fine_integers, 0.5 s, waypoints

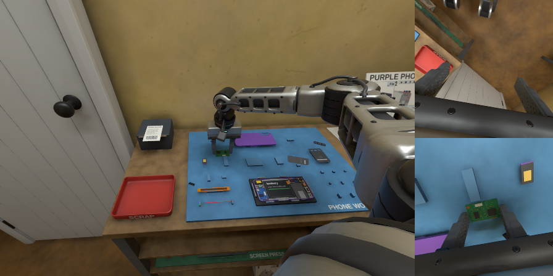R 471 -371 22, 0 0 -100, 52 85 0, 52. L 300 150 306, 0 0 -100, 0 100 0, 110. Base. Head -35 39. Camera 109 -49 477, 63 -44 -64, -57 -82 0
47147,-37076,2209,8510,30220,-35,5204,29970,15005,30560,-9,31408,-1,11000,0,0,0,-6109,6894

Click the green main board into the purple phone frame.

49382,-33228,2013,8528,30213,-10,5292,30027,15005,30546,-8,31415,-4,11000,0,3,2,-6089,6892
